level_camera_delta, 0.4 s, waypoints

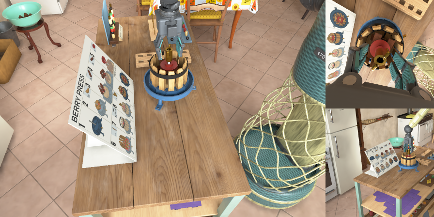R 17 509 705, 0 100 1, 98 0 22, 68. Base. Camera 726, -1 77 64, 100 1 0

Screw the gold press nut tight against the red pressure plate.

R499500501499390499500 B500500500
